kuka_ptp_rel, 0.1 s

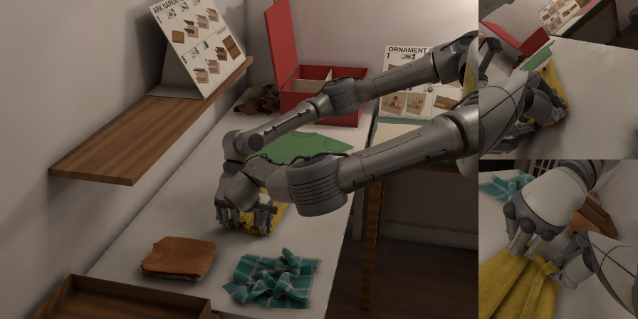R joints 68 12 -68 54 91 -54 -41, 705 91 17, -1 -5 -100, 7 100 -5, 0, tips 16 35 134, 25 50 134, 6 51 135, -11 52 132. L joints 66 47 -84 90 118 -39 -61, 611 99 18, 0 -12 -99, 7 99 -12, 0, tips 17 -40 135, 26 -52 135, 8 -53 135, -11 -52 132. Torso joints 734. Base. Camera 264 1345 888, 28 -85 -45, -95 -30 -4

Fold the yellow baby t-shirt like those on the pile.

R: PTP_REL {A1 0.01, A2 -0.04, A3 0.02, A4 -0.10, A5 0.03, A6 -0.01, A7 -0.07}
L: PTP_REL {A1 -0.01, A2 -0.02, A3 0.02, A4 -0.05, A5 0.02, A6 -0.03, A7 -0.03}
